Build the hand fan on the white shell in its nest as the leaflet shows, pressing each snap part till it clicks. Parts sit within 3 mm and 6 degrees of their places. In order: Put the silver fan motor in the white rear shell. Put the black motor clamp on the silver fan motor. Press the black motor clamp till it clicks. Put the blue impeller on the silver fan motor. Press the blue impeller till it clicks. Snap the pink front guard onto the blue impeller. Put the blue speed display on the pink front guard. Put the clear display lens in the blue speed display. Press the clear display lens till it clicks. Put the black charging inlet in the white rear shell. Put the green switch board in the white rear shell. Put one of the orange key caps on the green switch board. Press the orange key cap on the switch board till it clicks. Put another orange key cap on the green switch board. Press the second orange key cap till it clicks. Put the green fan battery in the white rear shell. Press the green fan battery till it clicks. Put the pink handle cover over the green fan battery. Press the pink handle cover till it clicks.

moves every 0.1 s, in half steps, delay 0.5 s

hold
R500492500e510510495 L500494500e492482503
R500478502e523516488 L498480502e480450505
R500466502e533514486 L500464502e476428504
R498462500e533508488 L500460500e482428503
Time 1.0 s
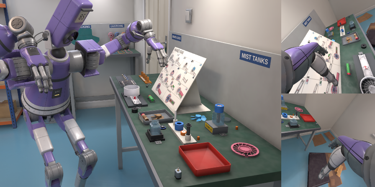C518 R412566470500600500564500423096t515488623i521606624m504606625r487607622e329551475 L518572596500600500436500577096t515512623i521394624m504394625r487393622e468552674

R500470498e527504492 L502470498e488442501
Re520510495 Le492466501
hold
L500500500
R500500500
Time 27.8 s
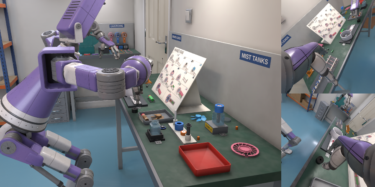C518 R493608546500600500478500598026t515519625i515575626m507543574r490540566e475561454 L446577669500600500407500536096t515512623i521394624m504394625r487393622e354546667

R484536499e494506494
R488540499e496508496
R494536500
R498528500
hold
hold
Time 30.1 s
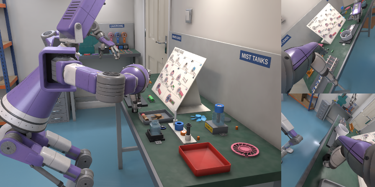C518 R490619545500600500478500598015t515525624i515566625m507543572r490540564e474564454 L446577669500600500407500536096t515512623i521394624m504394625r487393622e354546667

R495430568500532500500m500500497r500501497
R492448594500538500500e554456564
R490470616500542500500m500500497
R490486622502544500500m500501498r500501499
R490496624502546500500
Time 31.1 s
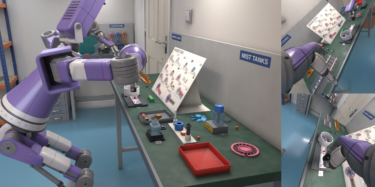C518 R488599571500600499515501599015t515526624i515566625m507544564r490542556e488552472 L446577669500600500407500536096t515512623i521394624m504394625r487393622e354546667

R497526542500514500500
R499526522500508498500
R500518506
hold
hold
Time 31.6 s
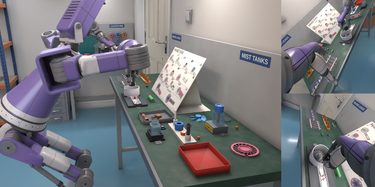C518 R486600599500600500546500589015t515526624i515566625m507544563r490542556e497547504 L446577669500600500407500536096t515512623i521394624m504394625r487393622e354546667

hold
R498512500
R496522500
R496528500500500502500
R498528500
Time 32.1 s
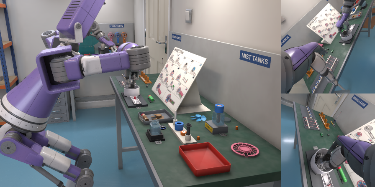C518 R485605604501600500553500585015t515526624i515566625m507544563r490542556e497550512 L446577669500600500407500536096t515512623i521394624m504394625r487393622e354546667

R500528500
R500526500
R500518502
R500510500
hold
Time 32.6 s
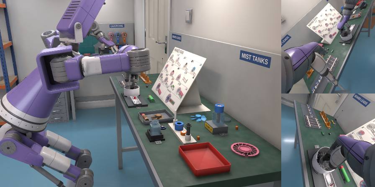C518 R485609604500600500553500585015t515526624i515566625m507544563r490542556e498552512 L446577669500600500407500536096t515512623i521394624m504394625r487393622e354546667

hold
hold
R500502500t501504499i501496499
Rt500501500i500500501
Rt500499500i500501500
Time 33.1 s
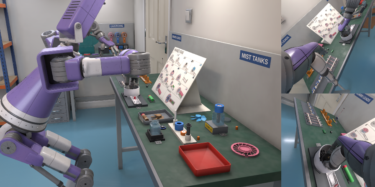C518 R485613605500600500553500585015t515526624i515566625m507544563r490542556e498556513 L446577669500600500407500536096t515512623i521394624m504394625r487393622e354546667

R500500500t500498500i500501500
Rt500498500i500502499e500494500
Rt500498500
R500500500t500498500
Rt500498500
hold
Rt500497500
hold
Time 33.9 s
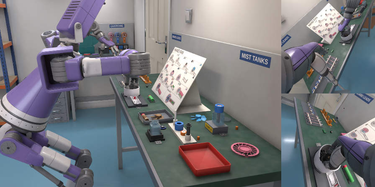C518 R485613605500600500553500585018t515524624i515569625m507544563r490542556e498556513 L446577669500600500407500536096t515512623i521394624m504394625r487393622e354546667

Ri500502501
R500494500
R500482500
R500476500t500496500
R502476500t500498500i500500499
R504484500t500501501m500499504r500499504
R502492500i500501500m500499507r500498506
R500498500m500499507r500498506
Rm499500506r500499505
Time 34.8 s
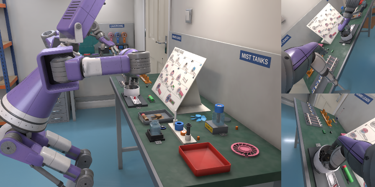C518 R485612605500600500553500585021t515522624i515571626m507544563r490542556e498555513 L446577669500600500407500536096t515512623i521394624m504394625r487393622e354546667

Rm499500504r500500504
Rt500506500i500495500m500500503r500500503
Rt500512500i500489500
Rt500512500i500488500
Rt500505499i500495499
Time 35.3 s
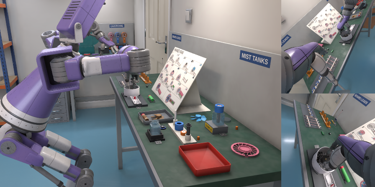C518 R485609605500600500553500585021t515522625i515572625m507543569r490540562e498553512 L446577669500600500407500536096t515512623i521394624m504394625r487393622e354546667

Rt500501500i500498500
Rt500501499i500497499
Rt501506499i501493499m500500498r500501499
Rt500501500i500499500m499500500r500501500
Rt500503499i500497499m500500499r500500499
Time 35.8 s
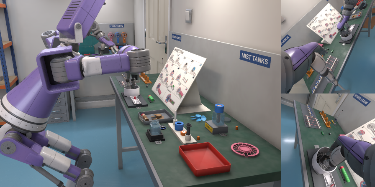C518 R485608605500600500553500585006t515532625i515563626m507543574r490540566e498553512 L446577669500600500407500536096t515512623i521394624m504394625r487393622e354546667

Rt500498501i500503501m500500501r500500501
R500502500
R500506500r500500501
R500510500
R500512500
R500516500
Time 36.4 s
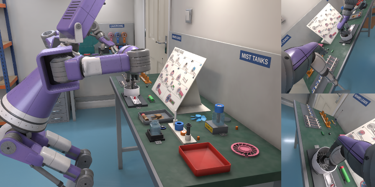C518 R485608605500600500553500585000t515537623i516556624m506543573r490541565e498553512 L446577669500600500407500536096t515512623i521394624m504394625r487393622e354546667

R502520500
R502522498t500502499i499500500
R502526498e500508504
R502528498
hold
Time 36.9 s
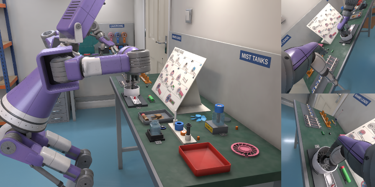C518 R485609605500600500553500585003t515534625i516559626m506543574r490540566e498554512 L446576668500600500407500536096t515512623i521394624m504394625r487393622e354546667

Ri500499500
Rt501507499i501495499m500500499r500500499
Rt501510497i501492497m500500497r500500497
R500522498t501508498i501494498m500500498
R500516496t501501499i500502499r500500499
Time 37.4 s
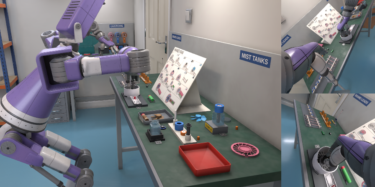C518 R485610605500600501552499585004t515532624i516558625m506543574r490540566e498554513 L446576668500600500407500536096t515512623i521394624m504394625r487393622e354546667

R500510496t500492500i499511500m500500502r500500502
R500502498t500489500i499514500
R500488498t500486501i499515501m500500502
R500468498t500487501i500507501
R507456486t500496500i500501500
R520460465500502500500t500501500i500499500
R536470436e493478427
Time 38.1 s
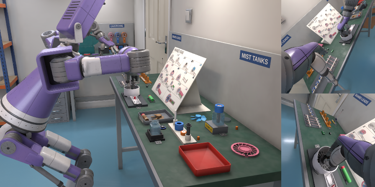C518 R485610605500600500553500585005t515532624i516560624m506543572r490540564e498554513 L446577669500600500407500536096t515512623i521394624m504394625r487393622e354546667

R550482409500502500500
R557490396500502500500
R562498386498504500500
R562500386e460506381
R562500386498504500500
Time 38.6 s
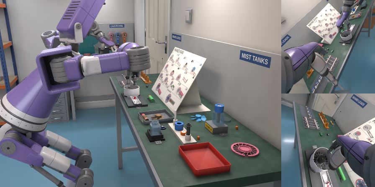C518 R487603602500600500553500585024t515519624i515573625m506543574r490541566e497550509 L446577669500600500407500536096t515512623i521394624m504394625r487393622e354546667

R562498390
R562500390500504502500
R564502384500504502500
R564502386500504500500e443510430
R564500386498504500500
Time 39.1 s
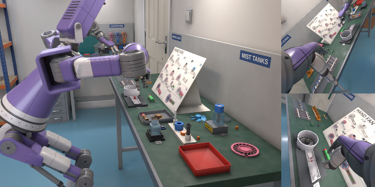C518 R501601575500600500555500584023t515520624i515573625m506543574r490541566e491550479 L446577669500600500407500536096t515512623i521394624m504394625r487393622e354546667

R564500388498504500500
R567500394
R579500399500504500500
R594500418
R610502445498504500500e534496530
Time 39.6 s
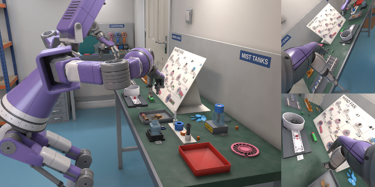C518 R517601547500600500558500582023t515520624i515573625m506543574r490541566e477554457 L446576668500600500407500536096t515512623i521394624m504394625r487393622e354546667

R616502478e558492556
R618504502498502498500e569496573
R601514517498502498500e565504577
R581522520
R555528516498502498500
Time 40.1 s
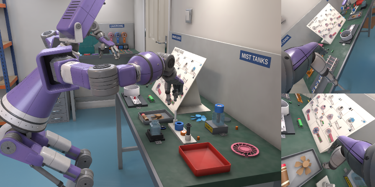C518 R537600521499600500560500580023t515520624i515573625m506543574r490541566e470557450 L446576668500600500407500536096t515512623i521394624m504394625r487393622e354546667

R527536510
R510528505
hold
hold
hold
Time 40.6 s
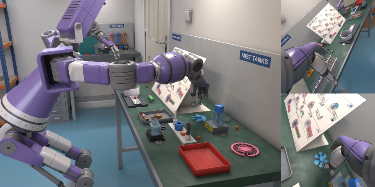C518 R563603520499600499562501579023t515520624i515573625m506543574r490541566e485557467 L446576669500600500407500536096t515512623i521394624m504394625r487393622e354546667

hold
R494512506502500500500
R489526511
R487538511502500500500
R489540509
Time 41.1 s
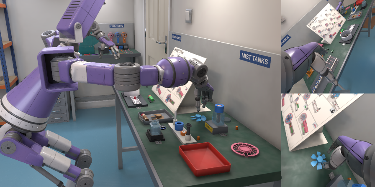C518 R567608521500600499562501578023t515520624i515573625m506543574r490541566e487559471 L446577669500600500407500536096t515512623i521394624m504394625r487393622e354546667

R494536506
R498528502
R500516500
hold
hold
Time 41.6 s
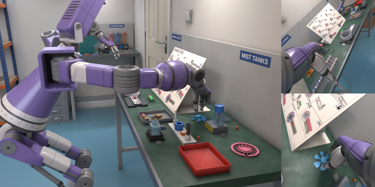C518 R565614523500600500562500578023t515520624i515573625m506543574r490541566e487561469 L446577669500600500407500536096t515512623i521394624m504394625r487393622e354546667

Rt500505500i500495500
hold
Rt500505500i500495500
Rt500505500i500495500
Rt500505500i500495500
Rt500505500i500495500
